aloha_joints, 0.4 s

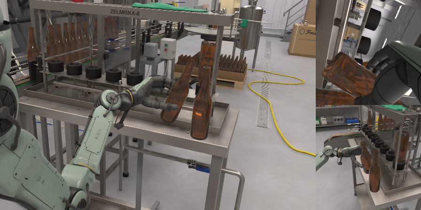R joints -53 27 97 -54 -47 -26, 653 462 132, 93 -31 -21, 36 88 31, 60, tips 20 12 149, 27 92 150, 5 92 150, -16 91 145. Torso joints 577. Camera 158 -426 498, 41 84 -36, 91 -42 6
[-0.922, 0.476, 1.691, -0.943, -0.826, -0.453, 0.52, 0.020, 0.012, 0.149, 0.027, 0.092, 0.150, 0.005, 0.092, 0.150, -0.016, 0.091, 0.145, 0.577]

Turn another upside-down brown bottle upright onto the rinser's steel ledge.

[-0.886, 0.442, 1.639, -0.883, -0.715, -0.746, 0.40, 0.020, 0.036, 0.147, 0.027, 0.080, 0.149, 0.006, 0.085, 0.149, -0.016, 0.090, 0.145, 0.577]
